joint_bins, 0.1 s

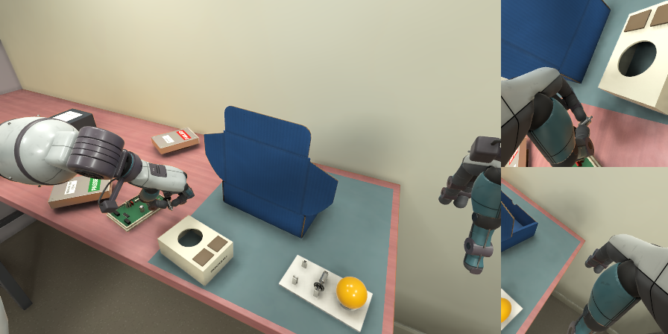R joints 47 121 -37 115 106 -27 9, 560 -612 230, 0 0 -100, 100 0 0, 119, tips 21 -14 152, 30 130 154, 6 130 155. L joints 89 35 -78 129 28 -83 35, 598 -22 47, 25 24 -94, -70 72 0, 0, tips 24 -42 133, 27 -71 135, 8 -54 85. Torso joints 402. Camera 152 -403 546, 78 28 -56, 35 -94 2

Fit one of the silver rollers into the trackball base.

128 128 128 128 128 128 128 255 128 128 128 128 128 128 128 128 128 131 132 129 128 139 139 113 0 128 128 128 128 128 128 128 128 128 128
